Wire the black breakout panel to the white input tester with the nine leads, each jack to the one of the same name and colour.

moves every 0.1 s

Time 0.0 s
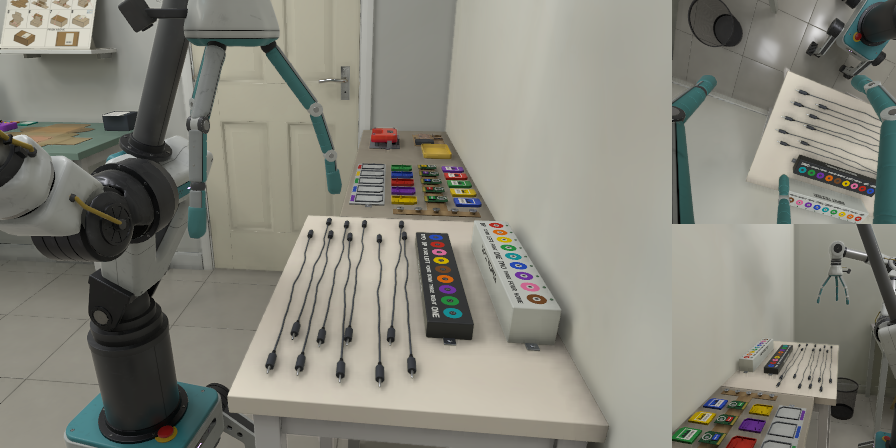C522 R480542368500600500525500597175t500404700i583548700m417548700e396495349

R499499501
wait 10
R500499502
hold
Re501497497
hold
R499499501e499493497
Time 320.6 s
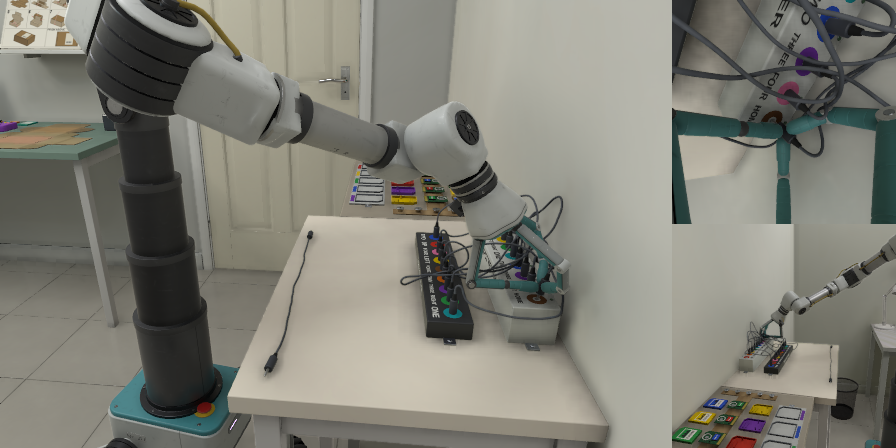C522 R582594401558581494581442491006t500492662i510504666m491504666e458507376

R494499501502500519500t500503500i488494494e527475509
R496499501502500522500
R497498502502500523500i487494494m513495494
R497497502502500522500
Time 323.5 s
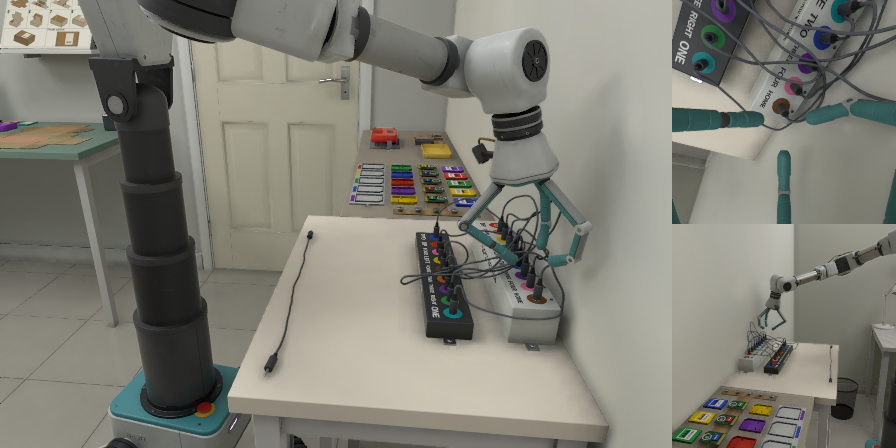C522 R575581401526597497596474492048t500470668i527516668m474515667e469490377

R451462491500482508500
R444478490500478510500
R440491489499476511500e471485469
R439499489498476511500
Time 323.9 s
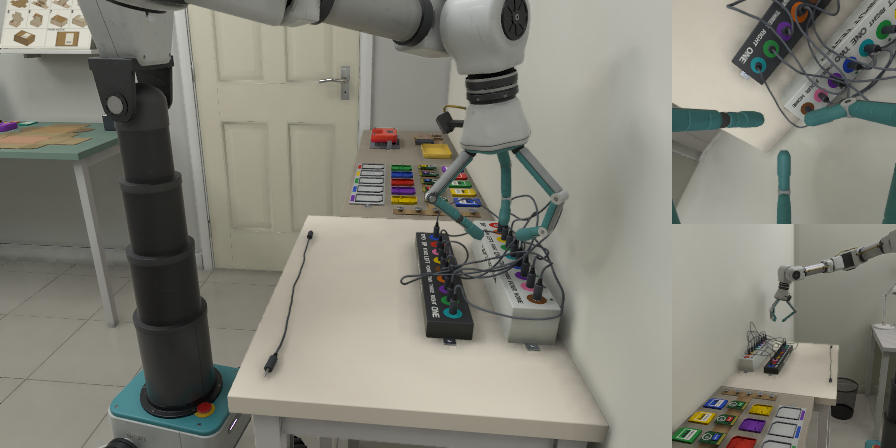C522 R558572398518598501598482512048t500470668i526515667m474515667e460484365

R439505489498476511500
R439509489497476511500
R439510489497476511500
R439511489496476510500
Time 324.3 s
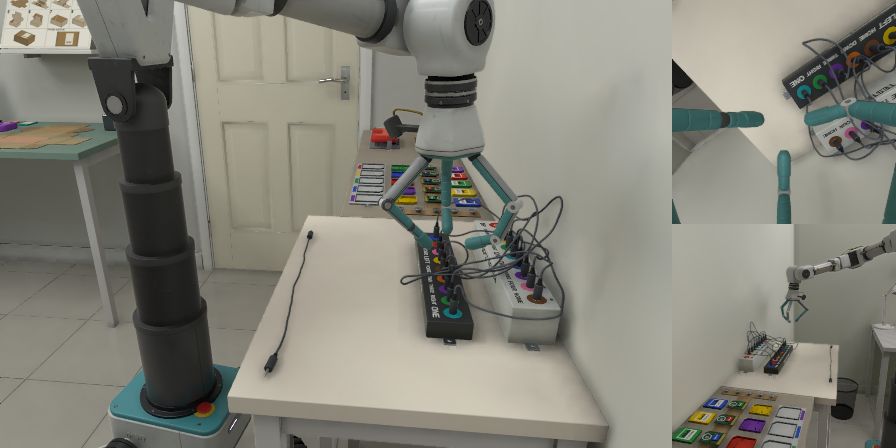C522 R539574394507600502592493537048t500470668i526515667m474515667e451482358

R439510489495476510500
R440510489494476509500e475494484
R440510488493476509500
R440511488493476509500
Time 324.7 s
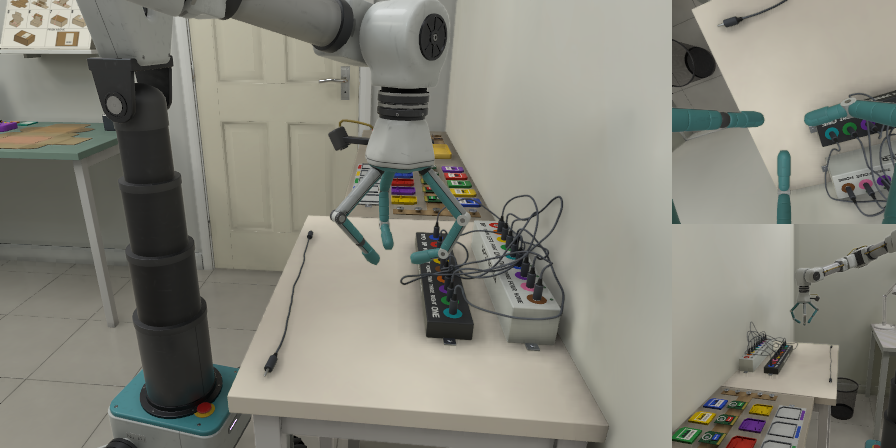C522 R520578390497600496580505560048t500470668i526515667m474515667e443480353

R440511489493476509500
R440513490493476508500
R442515490492476507500
R444521490491476507500
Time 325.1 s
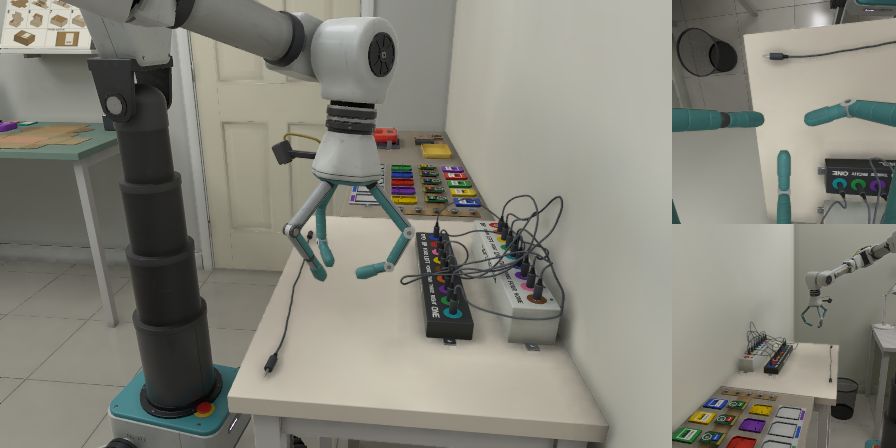C522 R501582385491599487561516578048t500470668i526515667m474515667e434480349

R447527491491476506500
R453535492491476505500e484509497
R460541493491476505500
R470546496491477504500
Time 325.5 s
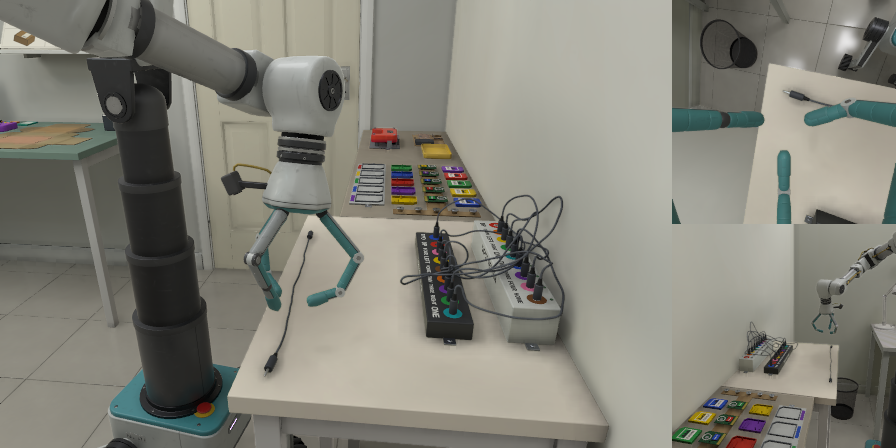C522 R486592381490596475538527588048t500470668i526515667m474515667e429483347

R479548498491480503500
R488545499493485502500
R494538500495489501500
R497525501
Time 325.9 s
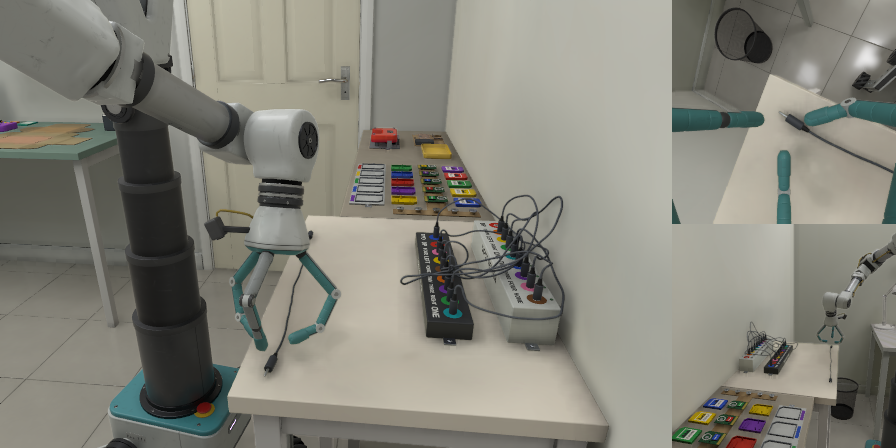C522 R481606380493594466520535591048t500470668i526515667m474515667e431490350

R499513501
hold
hold
hold
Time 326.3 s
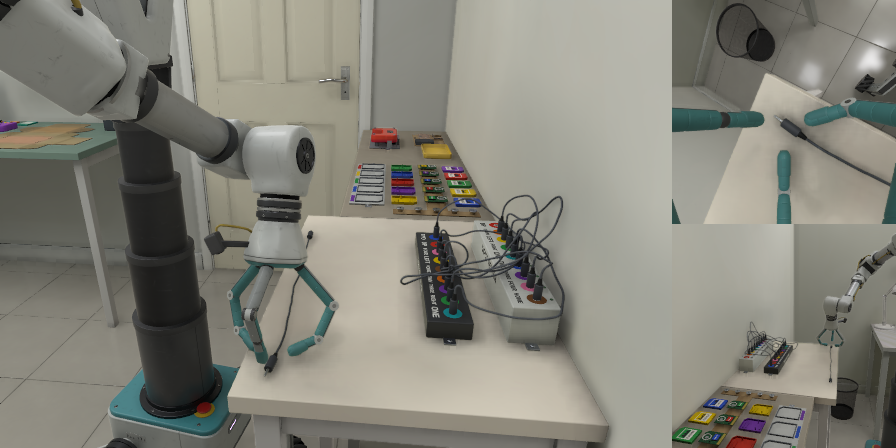C522 R481609380494593465518536592048t500470668i526515667m474515667e432492351

hold
R500503502t500505500i496497500m504497500
R500508503
R500512504t500505500i496498500m504498500
R499512503t500505500i496498500m504498500
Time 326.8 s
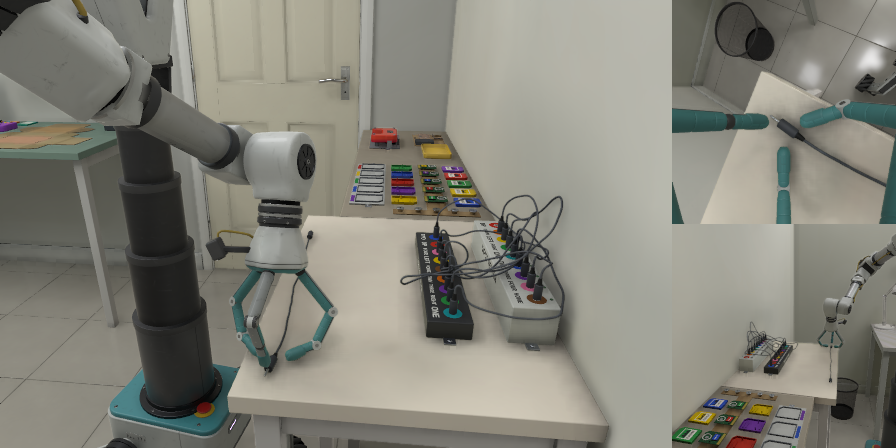C522 R481612380494593465518536592037t500476668i522513667m478512667e432493352

R499509502t500505500i496498500m504498500
Rt500505500i496498500m504498500
R499502500t500505500i496498500m504498500
Rt500505500i496498501m504498501
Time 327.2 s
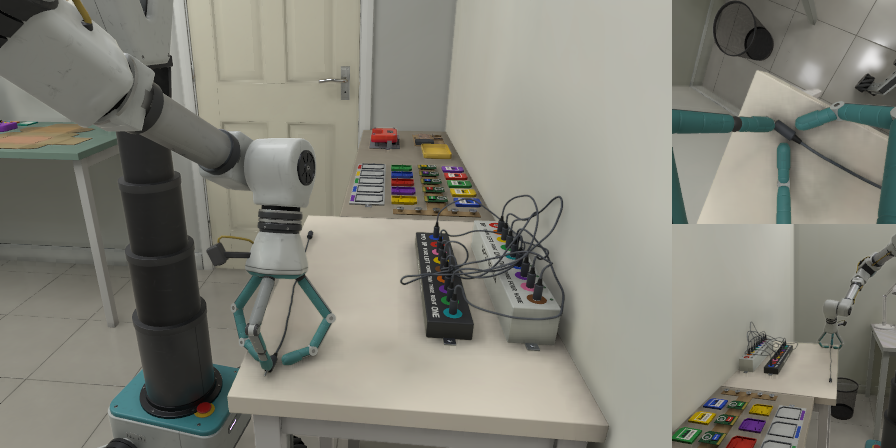C522 R481614380494593465518536592025t500483668i517509667m483509667e433494353

R499501498t500505500i496498501m504498501
Rt500500499i496498501m504498501
Rt500499500i496498501m504498501
Ri496498500m504498500
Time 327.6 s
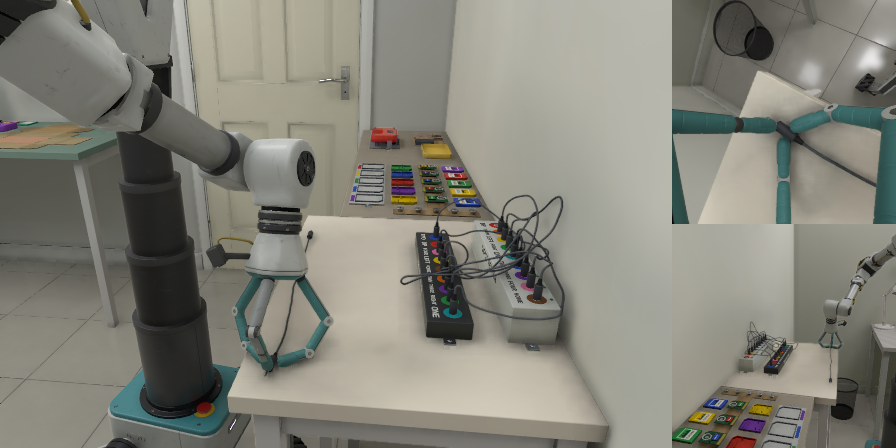C522 R481614380494593465518536592016t500484667i513506667m488506667e432494353

Ri496498500m504498500
Ri496498500m504498500
R499497500t500502499i499500500m501500500
R499493500t500506497i495498497m505498497
